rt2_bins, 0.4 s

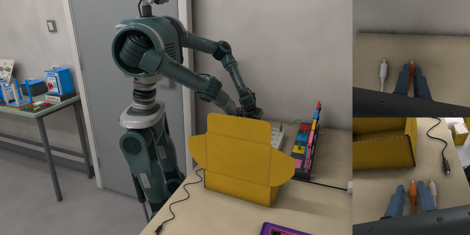R 356 -54 27, -10 -76 -65, -99 13 1, 27. L 483 341 27, 24 57 -78, 89 -45 -6, 11. Base. Camera 405 -1186 676, -21 90 -38, 98 21 -6

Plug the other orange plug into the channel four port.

0 128 128 120 127 128 127 193 128 128 128 128 128 128 254 128 128 128
